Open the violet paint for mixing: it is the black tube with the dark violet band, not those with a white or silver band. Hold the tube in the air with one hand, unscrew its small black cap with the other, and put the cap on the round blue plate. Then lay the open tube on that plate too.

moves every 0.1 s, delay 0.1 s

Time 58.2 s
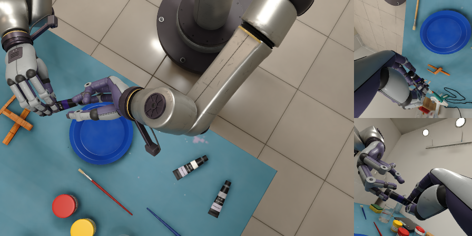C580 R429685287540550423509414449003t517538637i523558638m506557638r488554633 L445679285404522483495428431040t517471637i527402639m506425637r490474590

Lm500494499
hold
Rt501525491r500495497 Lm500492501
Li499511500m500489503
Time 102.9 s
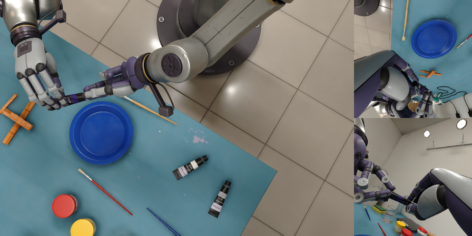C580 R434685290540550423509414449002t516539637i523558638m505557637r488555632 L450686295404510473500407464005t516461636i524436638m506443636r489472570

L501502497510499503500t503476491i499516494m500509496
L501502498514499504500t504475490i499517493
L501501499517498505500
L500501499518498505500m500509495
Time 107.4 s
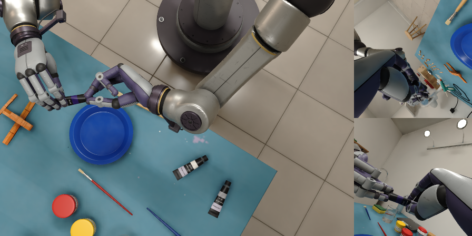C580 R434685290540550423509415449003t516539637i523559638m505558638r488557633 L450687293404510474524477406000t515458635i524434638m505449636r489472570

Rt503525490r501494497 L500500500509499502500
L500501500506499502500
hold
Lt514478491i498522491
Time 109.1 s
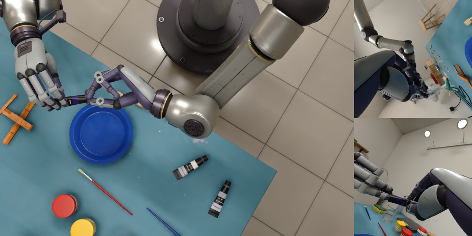C580 R434685290540550423510414449003t516539637i523558638m506558638r488557633 L450687294404510473527499404000t517459636i524435638m506450634r489472570

L500497502t499502500i500498500m500498500
L500498502t500502500i500498500m500497500
Rt504525491r501493496 Lt501502500i500497500m500497500
Lt501508500i501492500m500485502r500500507
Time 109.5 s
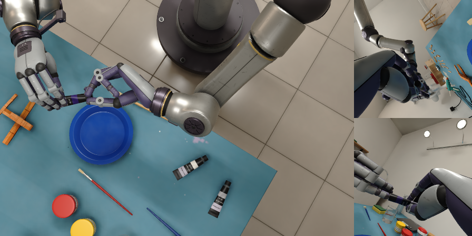C580 R434685290540550423509414449003t516539637i523558638m506558638r488557633 L450686295404510473527499404006t515462636i524432638m506447634r489472570

Lt502513500i501491500m500484502r500499510
Lt502513500i500495500m500483503r500499510
Rr501496498 L501500500t501507500m500490502r500498510
Lt500499500r500498508
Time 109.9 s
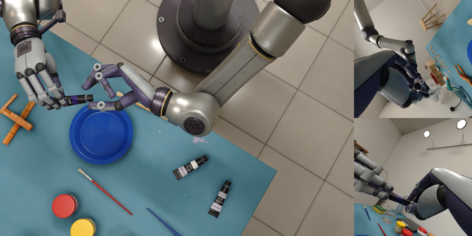C580 R434685290540550423509414449002t516538637i523558638m505557637r488555632 L450686295404510473527499404033t517475637i525424638m505428637r489471582

hold
Lm500499500r500499503
L500502498500504503500
L501505495499509506500
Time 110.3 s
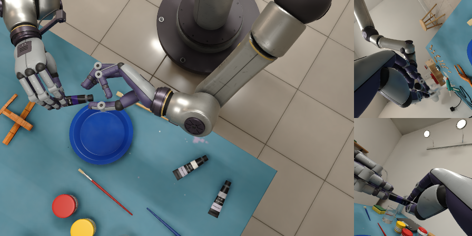C580 R434685290540550423509414449002t516538637i523558638m506557637r488555632 L450686295403509475525500403031t517472637i525424638m505426638r489469588

L503507494499510507500
L502505496499508506500
L501504497500505504500
hold
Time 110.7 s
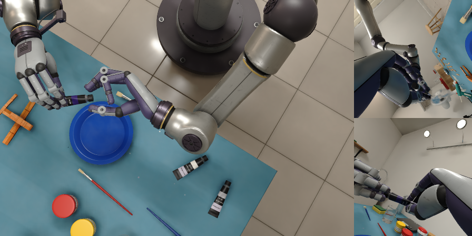C580 R434685290540550423509414449002t516538637i523558638m506557637r488555632 L451688293401500487513500401031t517472637i525425638m506425638r489469588

hold
hold
Lt500496500i499507499m500505500
L500500500
Li499506499m500505500
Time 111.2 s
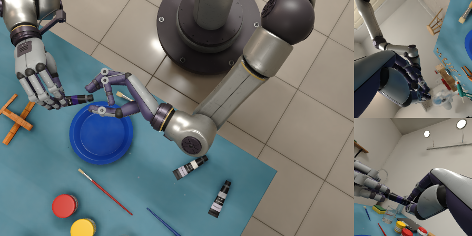C580 R434685290540550423509414449002t516538637i523558638m505557637r488555632 L451688293401500487513500401023t517470637i524430638m506429638r489469588

Lt499496500i500504500m500505500
Li500504500m500505500
Lt500497500m500505500
Lt500496500i500504500m500505500
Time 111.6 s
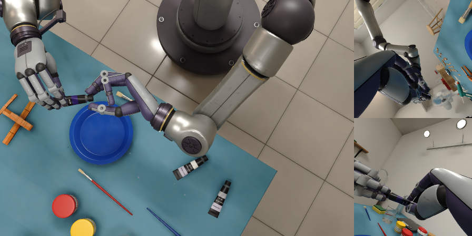C580 R434685290540550423509414449002t516538637i523558638m506557637r488555632 L451688293401500487513500401015t516466637i524434638m506435638r489469588

Lt500496500i500504500m500505500
Lt500496500i500504500m500501500
Lt500501500i500504500m500499500
Lt500497499i500501500m500503499
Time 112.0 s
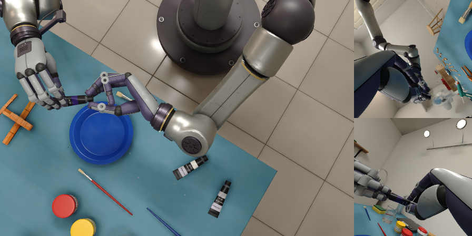C580 R434685290540550423509414449002t516538637i523558638m506557637r488555632 L451688293401500487513500401010t516464637i523438638m506436638r489469588

Lt501492498i500502499m500506498r500501496
Lt501492498i500501499m500505498r500502495
Li500503499r500501495
Lt500493498m500504498r500501495
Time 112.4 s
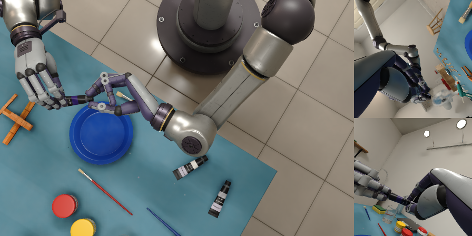C580 R434685290540550423509414449002t516538637i523558638m506557637r488555632 L451688293401500487513500401008t517463637i523437638m506438638r489471583

Rt503526490r501497499 Lr500501495
Lt500492498m500505498r500501495
Li500504498r500501495
Lr500501495
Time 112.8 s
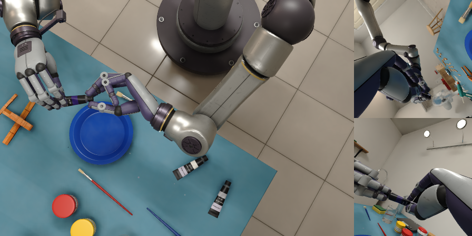C580 R434685290540550423509414449002t516538637i523558638m506557637r488555632 L451688293401500487513500401008t517462637i523438638m505438638r489472577

Lr500501495
Lr500500495
hold
hold
Rt503522492i499485494m500498499 L499499502500497498500
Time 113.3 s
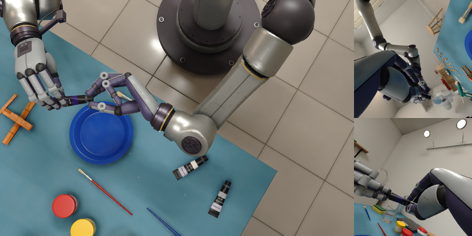C580 R434685290540550423509414449002t516538637i523558638m505557637r488555632 L451688293401500487513500401008t517462637i523438637m505438638r489472571

Rt503519493i499487495r500498499 L499497504500494496500
Rt503517494i499489495m500499499 L499496506501492496500
Rt503516495i499489496 L499497506501492495500
Rt502515495i499490496r500498499 L498496506501492495500
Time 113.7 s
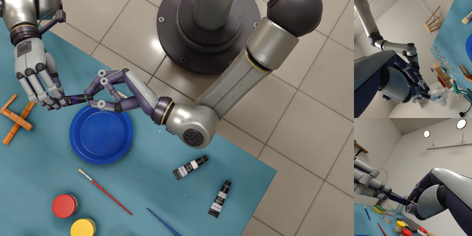C580 R434685290540550423509414449003t517538637i523558638m505558637r488556632 L451687294403505478522500402008t517463637i523438637m506438638r489472571

Rt502514496i499491497 L498496505501493496500t500490497
Rm500499500r500499500 L498496505501493496500i500504499
Rt502513496 L498496505500492495500
L497496506500492495500t500489496m500505497
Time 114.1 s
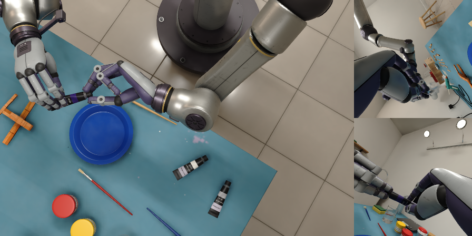C580 R434685290541550423509414449004t517538637i523558638m505558637r488556633 L450686296406512468533500405008t517462637i523438637m506439638r489472571

Ri499491496r500497499 L498497505501493496500i500505498
L499499502501497498500
L500501500500501500500t500490497
Rt501512496i499492497 L501501499
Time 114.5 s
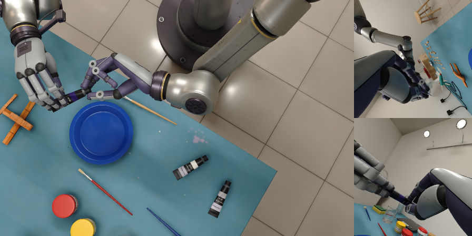C580 R434685290541550423509414449004t517538637i523558638m505558638r488556633 L450685297409516461539499408007t517462636i523438637m505439637r489472571

R500500500
hold
hold
Rt502519494i499488495m500497498r500496498
Rt503526490i499484493m500495497r501495498
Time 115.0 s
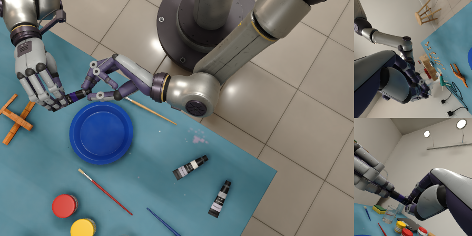C580 R434685290540550423509414449004t517538637i523558638m506558638r488556633 L450686297409516462538499408007t517462636i523438637m505439637r489472571

hold
Rt503526490i499483493
hold
hold
Lt500492498i500503499m500504499
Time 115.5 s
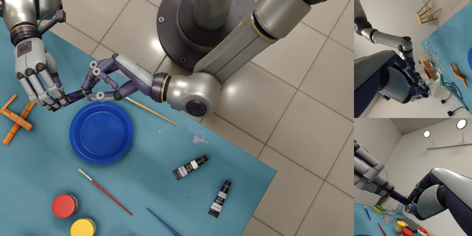C580 R434685290540550423509414449002t517538637i523557638m505557637r488555633 L450686297409516462538499408007t517463636i523438637m506439637r489472571

Lt500497500i500501500m500501500
Lt500501500i500499500m500499500
Li500499500
Lt500501500i500498500m500498500
Lt500502500i500497500m500497500
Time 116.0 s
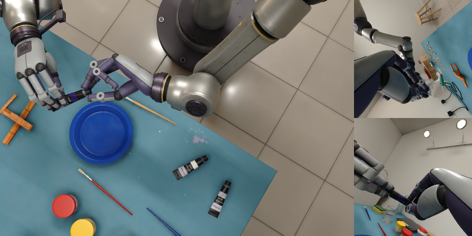C580 R434685290540550423509414449002t517538637i523557638m506557637r488554633 L450686297409516462538499408011t517465637i523437637m505437638r489472571

Lt500505500i501493500m500492500r500500503
Lt500507499i501492500m500491500r500499510
Rt502527489m500497499r500496498 Li501493500r500499510
Lt500502500r500498510
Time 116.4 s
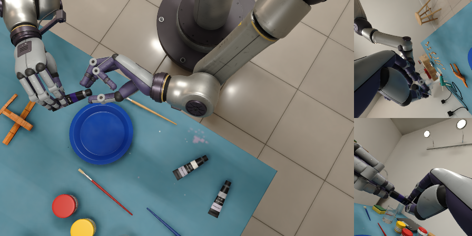C580 R434685290540550423509414449002t517538637i523558638m505557637r488554632 L450686297409516462538499408026t516471636i524429637m506428638r489472579

Lt500499501i500498501r500498508
Lm500499500r500498506
Lr500499504
hold
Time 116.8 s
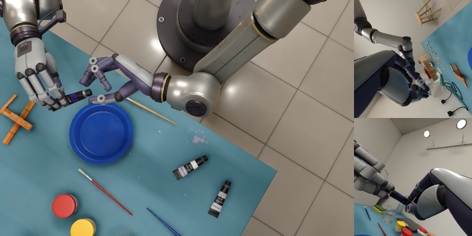C580 R434685290540550423509414449002t517539637i523558638m505557637r488554632 L450686297409516462538499408027t516471637i524427638m506427638r489469587

hold
Rt501526490 L501499496497506498500
L503499493491512496500
L504500494477512491500
L501500498464509488500
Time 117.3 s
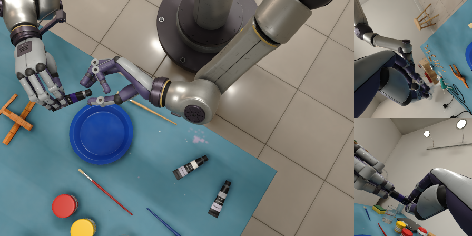C580 R434685290540550423509414449002t517538637i523558638m505557637r488554632 L451686296406516470528488405027t516470637i524427638m506427638r489470588

L500498499458508487500
L500499500457507486500
L500499500457507486500
L500499500460507487500
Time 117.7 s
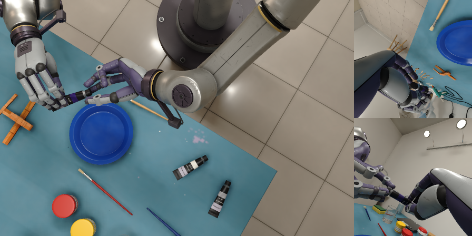C580 R434685290540550423509414449002t517538637i523558638m505557637r488554632 L451685295406516471509430430027t516470637i524427638m505427638r489470588

L500499500476504492500
L500499500492501497500
L500500500
hold
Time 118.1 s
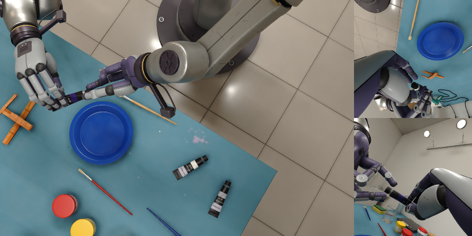C580 R434685290540550423509414449002t517538637i523558638m506557637r488554632 L451685295406516472498411454027t516470637i524427638m505427638r489470588

Lt500496500i500504500m500503500
L498498502t500494500i499506500m500505500
L495497503t500494500i499506500m500505500
L496497502t500494500i499506500m500505500
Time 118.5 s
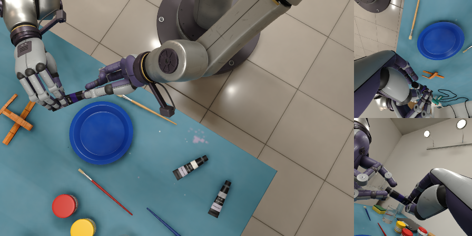C580 R434685290540550423509414449002t517538637i523558638m505557637r488554632 L450684296406517471498412453017t517465637i524432638m506431638r489470588

Rt500526490i499482492m500498500 Lt500494499i499507499m500505500
Lt500494499i500501499m500505500
Lt500499499m500505500
Lm500505500
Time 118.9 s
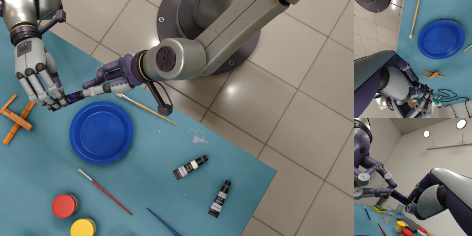C580 R434685290540550423509414449002t517539637i523558638m505557638r488554632 L450684296406517471498412453010t516461637i524433638m505437638r489470588

Lt500501500m500505500
Li500501500m500505500
Lt500496499i500502499m500501499
Lt501486496i499507498m500505497r500501497
Lt502481493i499510497m500507495r500502495
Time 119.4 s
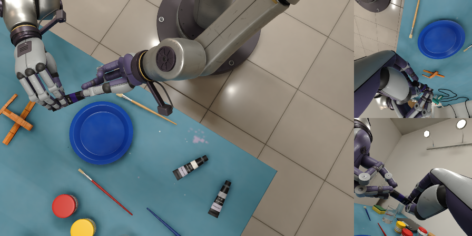C580 R434685290540550423509414449002t517539637i523558638m505557638r488554632 L450684296406517472498412453007t516461636i524433638m506442638r489470588

Lt502484494
Lt502484494i499514495m500504498r500501495
Li499515495r500501495
Lt503486495m500503499r500501495
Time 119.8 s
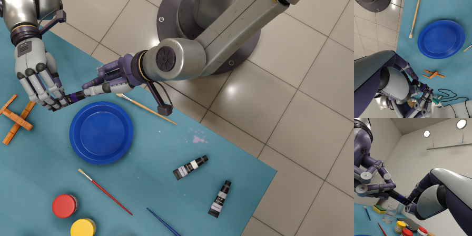C580 R434685290540550423509414449002t517538637i523558638m505557638r488554632 L450684296406517471498412453001t516457635i524432638m505447634r489471582

Lt503485495r500501495
L500500499503499501500r500501495
L501500498507499502500r500501495
Rt499526490 L501501498510498503500
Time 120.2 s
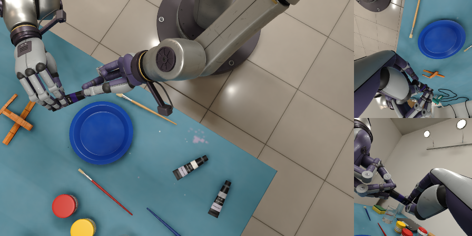C580 R434685290540550423509414449002t517538637i523558638m505557638r488554632 L450684296406517471500413450001t516457636i524432638m506448634r489473575

L501501499511498504500t503484494i499515495m500503498r500500497
L500501499512498504500
L500500499512498504500t505484494i499516495r500499498
L500500499512498504500t505483494m500501501
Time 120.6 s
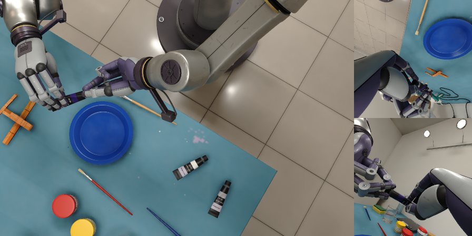C580 R434685290540550423509414449002t517538637i523558638m506557638r488554632 L450684295406517471506423437000t514457635i524432638m505450633r489473572

L501500499510498503500t506483493i499517494
L500500500506499502500t506482493m500501500
L500500500
Lt507482493i498518493m500502498
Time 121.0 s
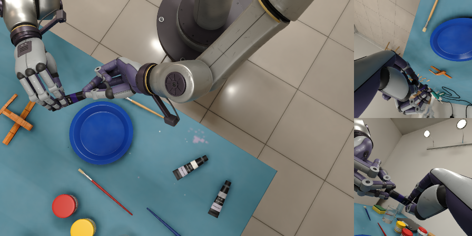C580 R434685290540550423509414449002t517539637i523558638m505557638r488554633 L450684295406517471510431428000t514456635i524432639m506451633r489472571

Lt508479492i498520493m500504498
L500500500501500500500
L500500500504499501500t508479491m500503498
L501501499507499503500i498520492
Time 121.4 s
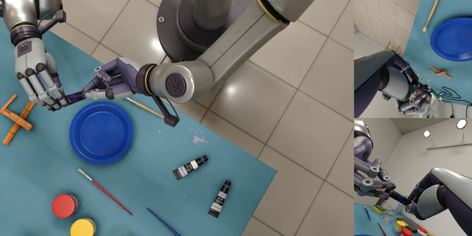C580 R434685290540550423509414449002t517539637i523558638m505557638r488554633 L450684295406517471510432427000t515456636i524432639m506452633r489472571

L501501499509499503500
L500500499509498503500
L500500500505499502500
Lt507482493m500501499
